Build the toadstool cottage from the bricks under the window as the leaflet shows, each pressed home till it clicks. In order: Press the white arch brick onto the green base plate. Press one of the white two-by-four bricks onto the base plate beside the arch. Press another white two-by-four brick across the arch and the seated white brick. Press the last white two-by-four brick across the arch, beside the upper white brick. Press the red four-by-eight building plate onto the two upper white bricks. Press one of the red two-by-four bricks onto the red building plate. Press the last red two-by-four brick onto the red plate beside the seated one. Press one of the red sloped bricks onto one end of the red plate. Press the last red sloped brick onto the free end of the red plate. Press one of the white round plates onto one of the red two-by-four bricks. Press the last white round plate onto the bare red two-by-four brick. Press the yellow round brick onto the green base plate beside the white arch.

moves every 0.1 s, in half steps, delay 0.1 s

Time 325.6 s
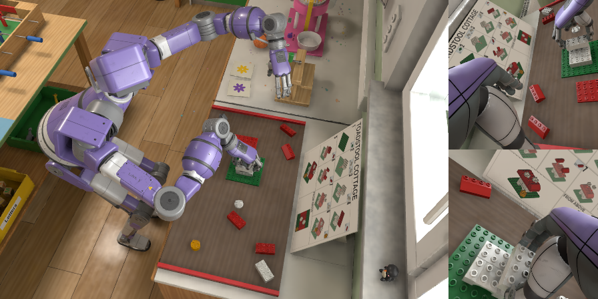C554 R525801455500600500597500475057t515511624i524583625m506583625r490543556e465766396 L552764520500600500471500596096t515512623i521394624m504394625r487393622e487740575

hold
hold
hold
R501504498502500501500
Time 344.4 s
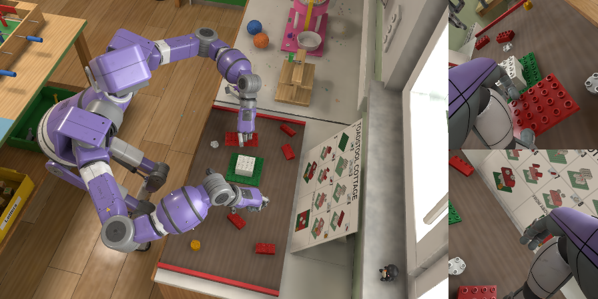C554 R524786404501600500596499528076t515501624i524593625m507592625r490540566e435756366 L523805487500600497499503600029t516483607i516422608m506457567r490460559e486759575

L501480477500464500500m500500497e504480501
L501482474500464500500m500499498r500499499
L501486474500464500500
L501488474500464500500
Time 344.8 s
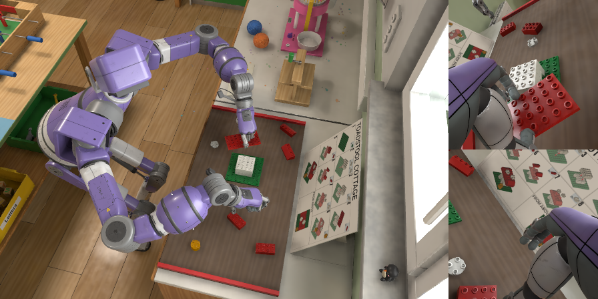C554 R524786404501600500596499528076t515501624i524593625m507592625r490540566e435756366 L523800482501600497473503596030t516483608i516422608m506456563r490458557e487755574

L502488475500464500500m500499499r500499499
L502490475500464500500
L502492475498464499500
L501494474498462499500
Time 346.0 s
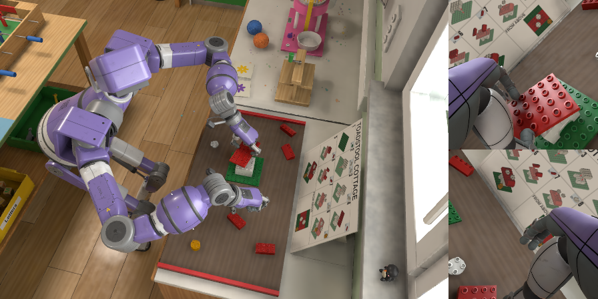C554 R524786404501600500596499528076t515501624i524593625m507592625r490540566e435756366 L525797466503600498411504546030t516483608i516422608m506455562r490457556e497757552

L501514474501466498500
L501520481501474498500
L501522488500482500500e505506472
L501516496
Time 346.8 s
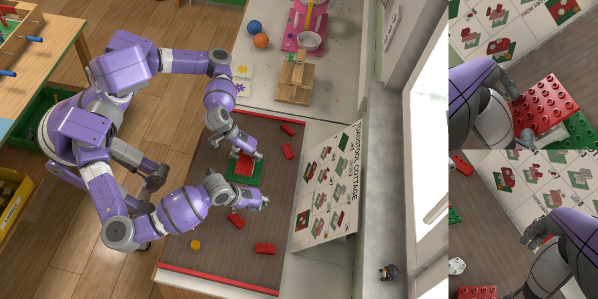C554 R524786404501600500596499528076t515501624i524593625m507592625r490540566e435756366 L525802460504600499403504522030t516483608i516422608m506455562r490457556e499759543

hold
hold
L502502501
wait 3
L498502499503502502500
L499504497504504505500
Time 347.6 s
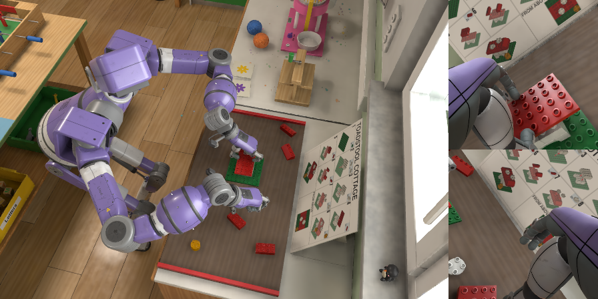C554 R524786404501600500596499528076t515501624i524593625m507592625r490540566e435756366 L525802461503600499403503523030t516483608i516422608m506455562r490457556e499760543

L499506497
L499506497
L498506499
L500504500
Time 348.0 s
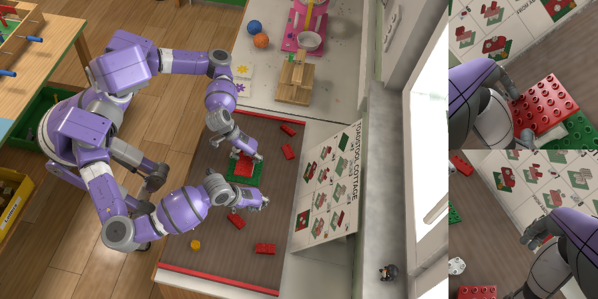C554 R524786404501600500596499528076t515501624i524593625m507592625r490540566e435756366 L525803460501600501403501524030t516483608i516422608m506455562r490457556e499760542

L501502503
L501502503
L499502502
L498502499
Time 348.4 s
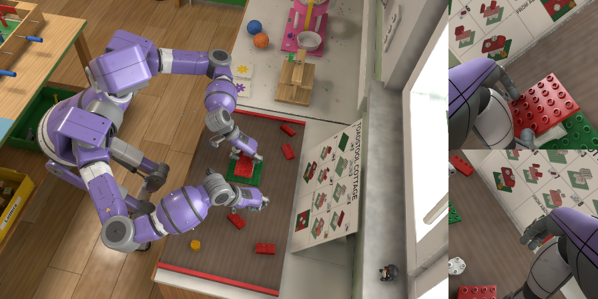C554 R524786404501600500596499528076t515501624i524593625m507592625r490540566e435756366 L525804460502600500403501524030t516483607i516422608m506455562r490457556e499760542

hold
L501504498
hold
L500506500
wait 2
L502512501502500501500
L501516503
L501522503
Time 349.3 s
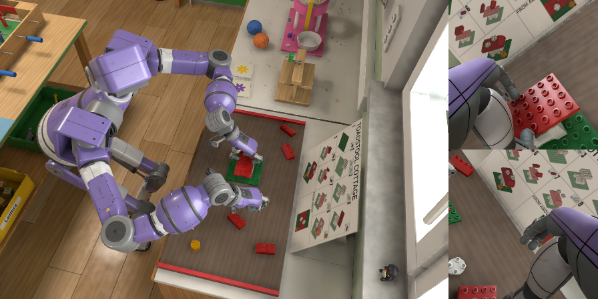C554 R524786404501600500596499528076t515501624i524593625m507592625r490540566e435756366 L525804460502600501403502524030t516483607i516422608m506455562r490457556e499760542

L501526503
L501530503
L501534503
L501540503
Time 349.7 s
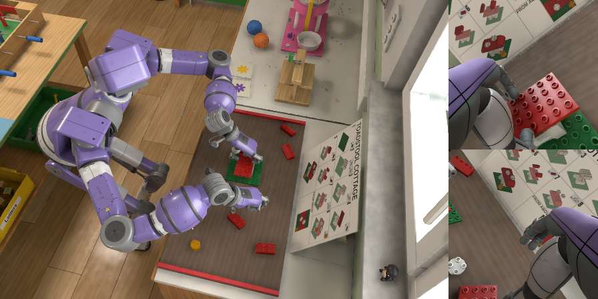C554 R524786404501600500596499528076t515501624i524593625m507592625r490540566e435756366 L525805460502600500403502524030t516483607i516421607m506455562r490457556e499761542

L501542503502500504500
L502540501503500509500
L503540502505500513500
L503540502506500516500
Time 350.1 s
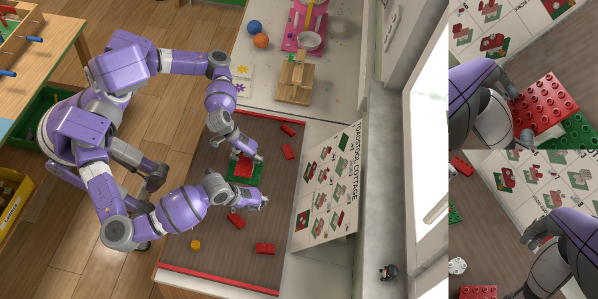C554 R524786404501600500596499528076t515501624i524593625m507592625r490540566e435756366 L525805460499600500403498524031t516484607i516422605m506455562r490457556e499761542

L502538501506500516500
L501538503505500511500
L499536502
L496536502501500496500
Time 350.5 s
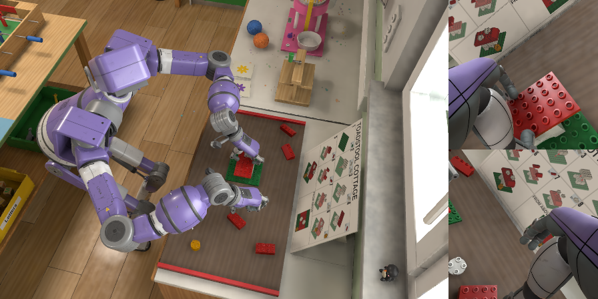C554 R524786404501600500596499528076t515501624i524593625m507592625r490540566e435756366 L525805460493600502403493524031t516484607i516422604m506455562r490457556e499761541

L496534502499500487500e496512509
L498526503500500490500
L501516503501500496500
L501508503
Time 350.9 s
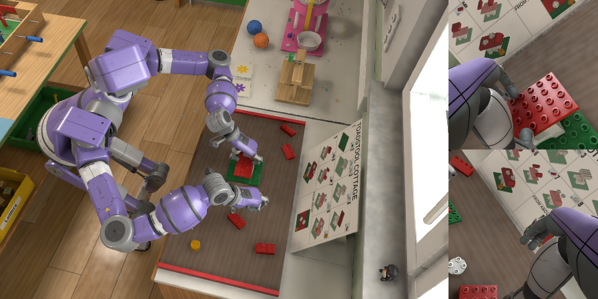C554 R524786404501600500596499528076t515501624i524593625m507592625r490540566e435756366 L525805460500600500403500524030t516483606i516421607m506455562r490457556e499761542

L501502503501500498500
hold
hold
R508502488500506500500 L502502501t500494499i500507498
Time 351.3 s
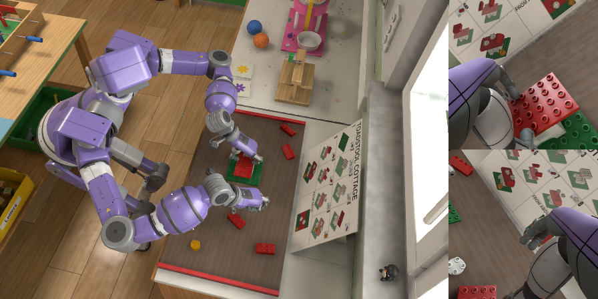C554 R524786404501600500596499528076t515501624i524593625m507592625r490540566e435756366 L525805460501600501403501524030t516483607i516421608m506455562r490457556e499761542

R518506473500512500500 L502500501t500498500i500503500
R530520455500520500500 Lt500501500i500500501
R539534442500524500500 Li500498502
R545546434500528500500 L500500500t500502501i500497504
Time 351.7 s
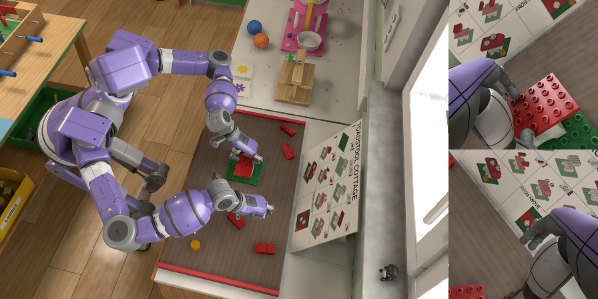C554 R530790395500600501599500516076t515501624i524593625m507592625r490540566e437757367 L525805461501600501403501524030t516484607i516422608m506455562r490457556e499761542

R545550434498530499500 L500496500t499503502i499496505
R537548445498526499500 L498492499t499505503i499495506
R530542455500520500500 L498486503i499494506
R520532470498512499500 L500478514t499506502i500494505
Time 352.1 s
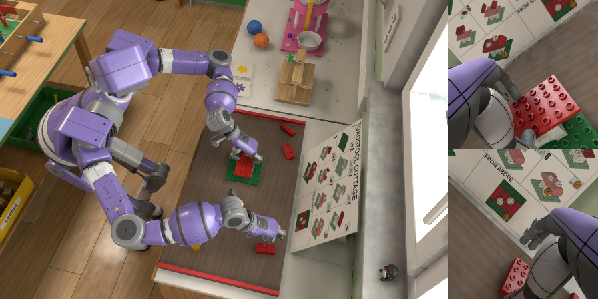C554 R539800383500600501600500497076t515501624i524593625m507592625r490540566e441760371 L525803461501600501403501524035t516486610i515417615m506455562r490457556e499760542

R512526482498508499500e507502504 L506468531t498507505i500496504m500501502r500501502
R506516492 L507462553t498511511i500497509m500501505r500501505
L508458573t493515511i500491508m500500506r500501505e485472572
L510458589499500502500t501509508m500500506r500501506e476470585
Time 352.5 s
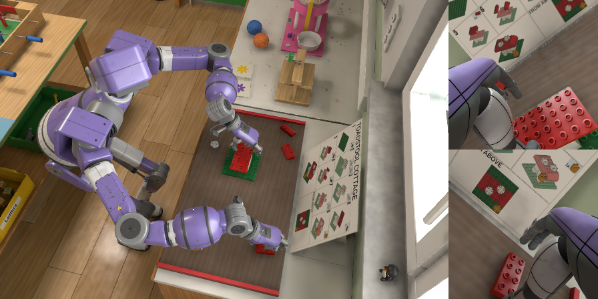C554 R540804380500600500600500493076t515501624i524593625m507592625r490540566e442761371 L526795471501600500403501524052t512499622i515409625m506456567r490458560e497755553

L511462594t504501503i500496501m500500506r500501505e468476587
L513466595t504499501m500501505r500501504e462480585
L513468595e456480583
L511476584
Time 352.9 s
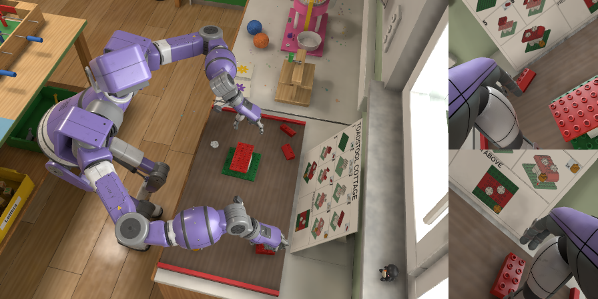C554 R540804380501600500600499493076t515501624i524593625m507592625r490540566e442761371 L529788492501600500403501524056t515502625i515405625m506456574r490460565e489751572

L511484573
L508498556
L505506542501498503500
L501506520
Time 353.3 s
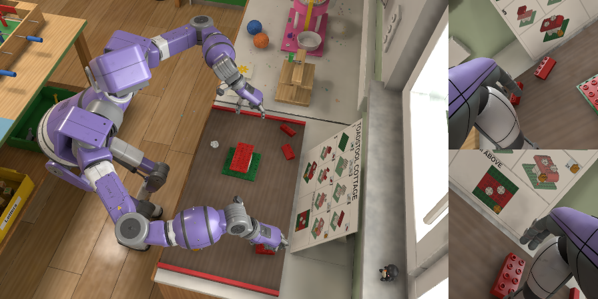C554 R540803380501600500600499493076t515501624i524593625m507592625r490540566e442761371 L530786505500600500403500524056t515502625i515405625m506457574r490460566e482750581

L501502506500500500500
hold
hold
R499514497499502502500
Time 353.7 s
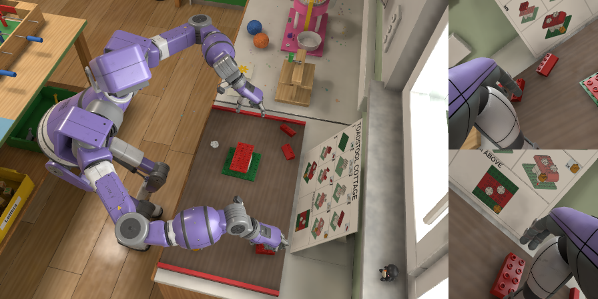C554 R540803380501600500600499493076t515501624i524593625m507592625r490540566e442761371 L530786505500600500403500524056t515502625i515405625m506457574r490460566e481750582

R499526497
R499532497
R499530497t500504500i500497500m500497500
R500524500t500506500i500495500m500495500
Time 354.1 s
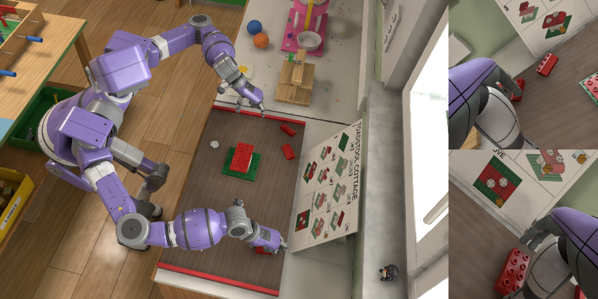C554 R540809380500600500600500492074t515502624i524592625m507591625r490540566e442763372 L530786505500600500403500524056t515502625i515405625m506457574r490460566e481750582

R502514501t500506500i500495500m500495500
Rt500506500i500495500m500495500
Rt500505500i500495500m500495500
Rt500505500i500495500m500495500
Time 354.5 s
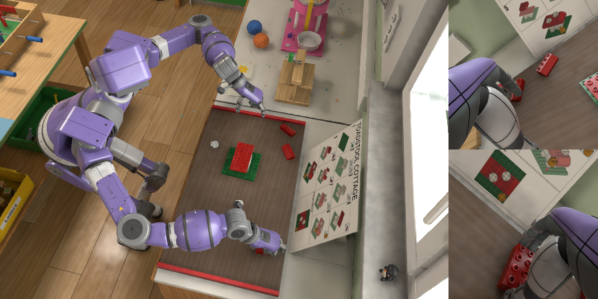C554 R540811380500600500600500492062t515509624i524585625m507585625r490540566e442764372 L530786505500600500403500524056t515502625i515405625m506457574r490460566e481750582

Rt500501500i500499500m499500500
Rt501516499i499494500m499494499r500500499
R499498502t502531495i499486499m499487498r500500497
R497486508500498500500t503541490i499480498m500480496
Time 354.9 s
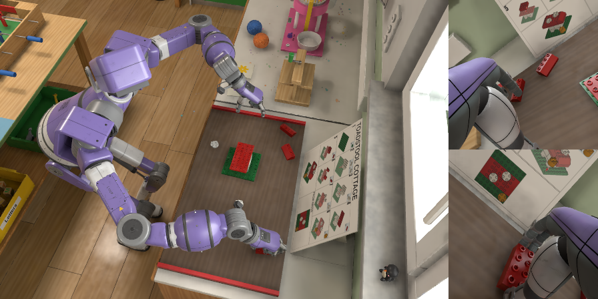C554 R540811380500600500600500492058t516511624i523584625m506584625r490540565e442764372 L530786505500600500403500524056t515502625i515405625m506457574r490460566e481750582

R495472518500492500500i499479497r500500497
R491464538500482500500t502541489i498477497m500478495r500500497
R485462558500472500500
R482466570500468500500r500500497
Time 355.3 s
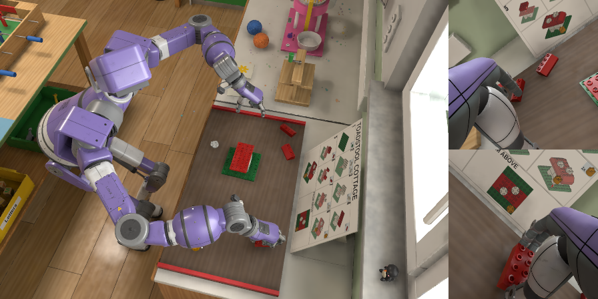C554 R538804388500600499600500505057t515511624i524583625m507584625r490540561e441762371 L530786505500600500403500524056t515502625i515405625m506457574r490460566e481750582

R481470579502466501500
R480474583502462501500t504541489i498479497m499479495r500501497e504490501
R478478582500462500500
R480482580500464500500
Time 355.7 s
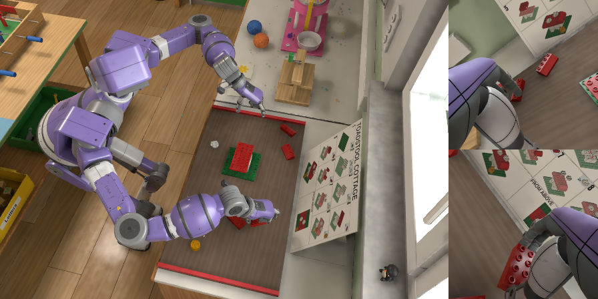C554 R534798405500600499595500531057t515511625i523583625m506584625r490541558e442760371 L530786505500600500403500524056t515502625i515405625m506457574r490460566e481750582

R481484579502464501500r500501498
R481484581502462501500
R480486580502464501500
R480488580502464501500
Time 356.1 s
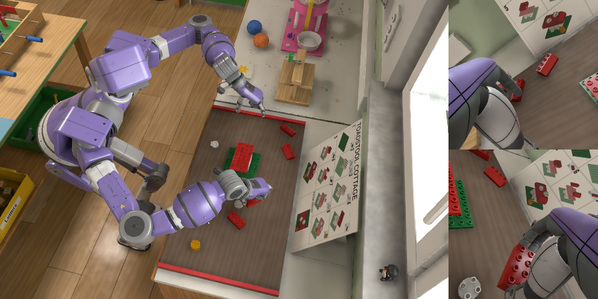C554 R529795422500600500583500556057t515511625i523583625m506584625r490542556e446761374 L530786505500600500403500524056t515502625i515405625m506457574r490460566e481750582

R480490580500464500500
R481492579500464500500e527498521
R481492581502464501500e529496525
R480494583502462501500
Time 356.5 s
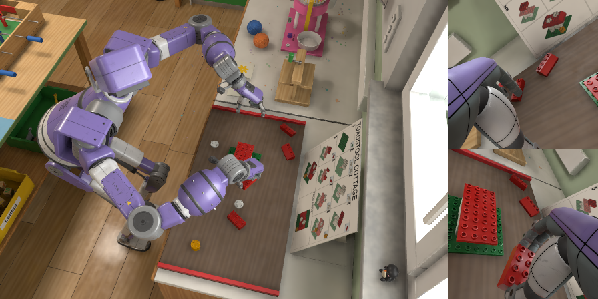C554 R525793440500600500565500576057t515511625i523583625m506584625r490542556e452761379 L530786505500600500403500524056t515502625i515405625m506457574r490460566e481750582

R481496579500464500500
R481498579500464500500
R481500579502464501500
R482506573502468501500
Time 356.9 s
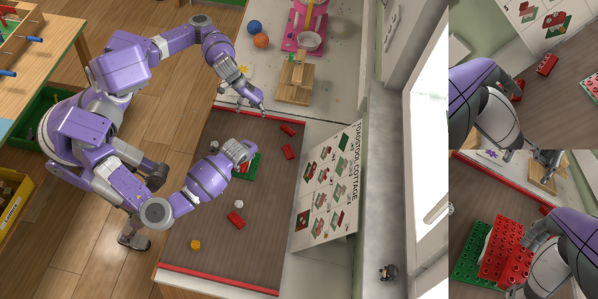C554 R521793457500600500542500591057t515511625i523583625m506584625r490542556e459762387 L530786505500600500403500524056t515502625i515405625m506457574r490460566e481750582

R484510559502474501500
R489512541500482500500
R492514526500488500500
R497510512
